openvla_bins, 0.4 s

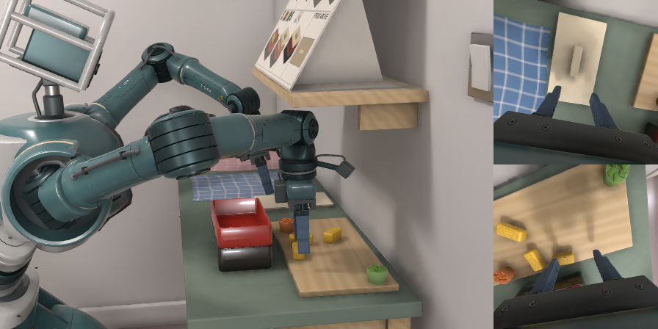R 101 137 1184, 7 97 24, 1 24 -97, 64. L 49 50 1552, 27 93 25, 7 24 -97, 54. Base. Camera 1281, -2 -97 -24

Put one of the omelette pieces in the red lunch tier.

126 124 147 128 125 136 149 134 129 131 127 120 126 108 128 128 128
